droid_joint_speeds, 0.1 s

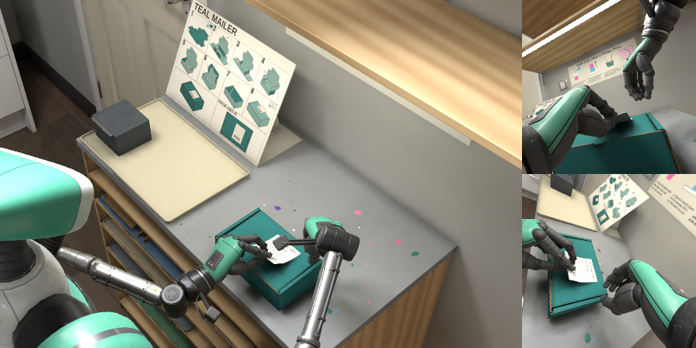R joints 54 30 -41 82 69 -67 -22, 589 -92 940, 2 11 -99, 60 79 10, 14, tips 15 33 124, 21 62 125, 4 62 126, -13 63 122, -28 65 109. L joints 28 22 -68 99 -71 -65 114, 524 -15 914, 87 -19 -46, -49 -23 -84, 0, tips 15 -40 124, 24 -49 125, 7 -53 125, -10 -43 56, -22 -42 51. Torso joints 285. Base. Camera -95 -719 2083, 47 54 -70, 76 -65 1

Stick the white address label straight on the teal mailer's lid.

[0.03, -0.19, -0.11, -0.03, -0.17, 0.06, 0.16, 0.85, 0.000, 0.000, 0.000, 0.000, 0.000, 0.000, 0.000, 0.000, 0.000, 0.000, 0.000, 0.000, 0.000, 0.000, 0.000, 0.00, 0.00, 0.00, 0.00, 0.00, 0.00, 0.00, 1.00, 0.000, 0.000, 0.000, 0.000, 0.000, 0.000, 0.000, 0.000, 0.000, 0.000, 0.000, 0.000, 0.000, 0.000, 0.000, 0.000, 0.000, 0.000, 0.00]
